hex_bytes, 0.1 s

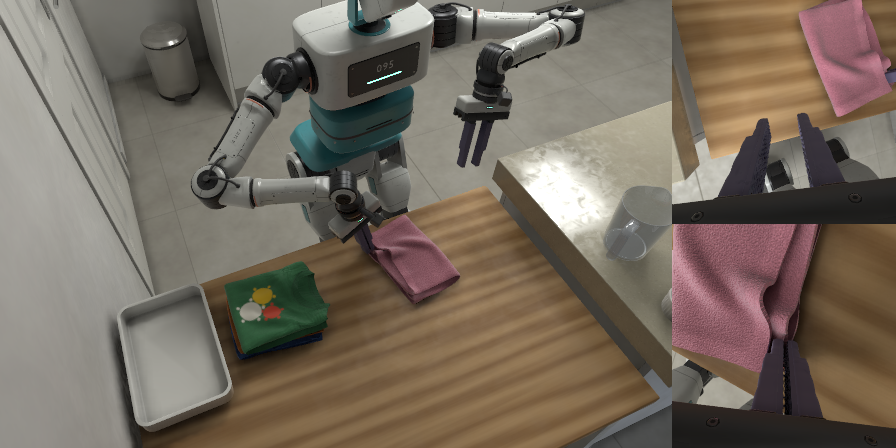R 60 1128 833, 24 97 8, -75 23 -61, 3. L 318 960 975, -12 94 -31, -93 -22 -30, 31. Base. Camera 1952, -2 78 63, 100 2 0

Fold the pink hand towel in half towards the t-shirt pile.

8037F57E8825811800FFF800800800800800800C21800800800
